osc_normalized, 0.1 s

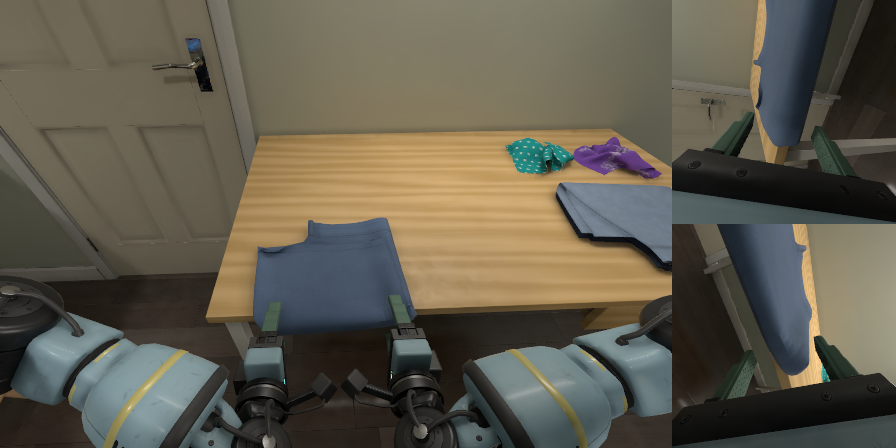R 479 -100 799, 95 3 -31, 31 1 95, 77. L 470 103 793, 95 5 -31, -31 0 -95, 77. Base. Head 0 43. Camera 208 0 1285, 73 0 -68, 0 -100 0

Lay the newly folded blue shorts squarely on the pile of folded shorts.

[0.031, 0.000, -0.012, 0.000, 0.000, 0.000, -0.32, 0.031, 0.000, -0.016, 0.000, 0.000, 0.000, -0.32, 0.000, 0.000, 0.000, 0.000, 0.000]
